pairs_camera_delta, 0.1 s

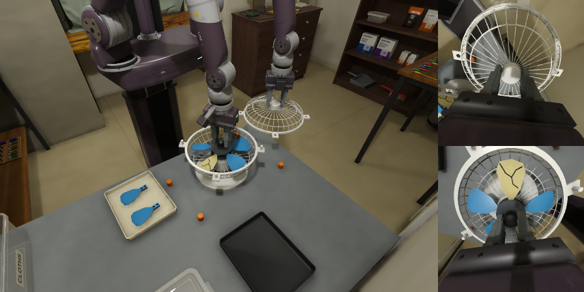R 7 -17 743, 2 73 68, -93 -24 29, 28. L 217 -166 893, 1 73 68, 99 7 -9, 41. Base. Camera 632, -2 -74 -68

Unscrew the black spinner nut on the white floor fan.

R: position x=-1 y=+0 z=-1 rotation rx=-0.5 ry=-18.8 rz=-17.2 grip=-28 | L: position x=+0 y=+0 z=+0 rotation rx=+0.0 ry=+0.0 rz=+0.0 grip=-10
